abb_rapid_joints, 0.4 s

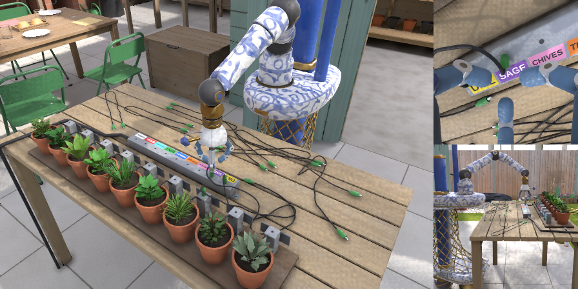R joints -32 54 -38 84 38 55 130, 597 83 84, 1 1 -100, -83 -56 -1, 33, tips 0 -24 132, 21 12 133, -21 12 133. Torso joints 560. Base. Camera 1224 579 736, -64 -49 -58, -60 80 -1
MoveAbsJ [-32.1,53.8,-37.6,83.5,37.5,54.9,130.3], vmax, fine, tool0;
g_MoveTo 32.7;
Set_thumb [0.0,-24.2,132.4];
Set_index [21.0,12.0,132.7];
Set_middle [-21.3,12.3,132.6];
Set_torso [560.4];
Set_base [0.0,0.0,0.0];

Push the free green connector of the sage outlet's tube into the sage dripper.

MoveAbsJ [-33.4,45.3,-35.2,91.8,31.7,52.8,113.2], vmax, fine, tool0;
g_MoveTo 32.1;
Set_thumb [0.0,-24.1,132.4];
Set_index [20.6,11.6,132.7];
Set_middle [-22.0,12.9,132.3];
Set_base [-0.1,0.1,0.0];
